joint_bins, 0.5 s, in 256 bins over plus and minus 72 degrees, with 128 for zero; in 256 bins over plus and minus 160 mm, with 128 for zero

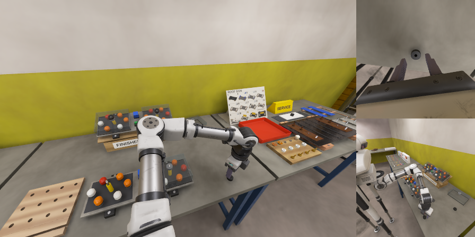R joints -1 103 95 110 -100 -81 -131, 517 -379 53, 1 0 -100, 38 -92 0, 49. Torso joints 620. Base. Camera 256 -26 583, 81 -25 -53, -29 -96 0

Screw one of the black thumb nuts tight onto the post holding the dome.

129 125 131 128 132 130 127 114 128 128 128 128
